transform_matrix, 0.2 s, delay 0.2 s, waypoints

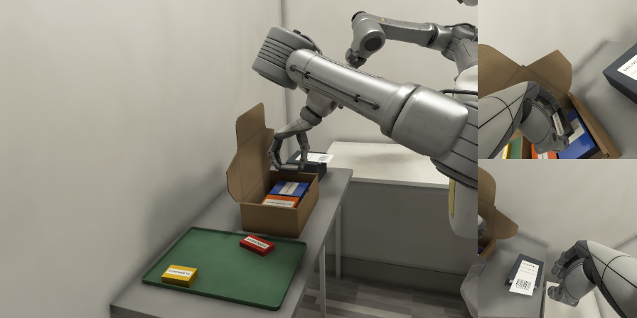R 530 -399 256, -1 -1 -100, 97 -25 -1, 24, tips 15 31 134, 25 71 135, 6 71 136, -11 71 131. L 597 -165 126, -2 18 -98, -100 -10 0, 51, tips 13 -16 134, 25 -83 135, 7 -84 135, -11 -80 131. Base. Camera 153 867 565, 48 -81 -34, -87 -48 -9
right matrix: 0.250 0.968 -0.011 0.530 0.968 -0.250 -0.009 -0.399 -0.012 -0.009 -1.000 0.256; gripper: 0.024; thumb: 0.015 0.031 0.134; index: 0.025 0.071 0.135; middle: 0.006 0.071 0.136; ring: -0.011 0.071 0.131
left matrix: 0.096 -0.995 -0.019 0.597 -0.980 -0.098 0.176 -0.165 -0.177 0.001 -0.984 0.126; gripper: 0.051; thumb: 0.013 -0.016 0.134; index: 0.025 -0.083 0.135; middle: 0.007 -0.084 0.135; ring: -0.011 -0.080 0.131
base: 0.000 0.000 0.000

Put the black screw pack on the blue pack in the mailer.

right matrix: 0.247 0.969 -0.012 0.531 0.969 -0.247 -0.010 -0.396 -0.013 -0.009 -1.000 0.257; thumb: 0.015 0.030 0.134; middle: 0.006 0.071 0.135; ring: -0.011 0.072 0.131
left matrix: 0.098 -0.995 -0.016 0.597 -0.981 -0.099 0.170 -0.165 -0.170 -0.001 -0.985 0.111; gripper: 0.037; thumb: 0.012 -0.031 0.132; index: 0.025 -0.076 0.134; middle: 0.006 -0.080 0.134; ring: -0.011 -0.079 0.131
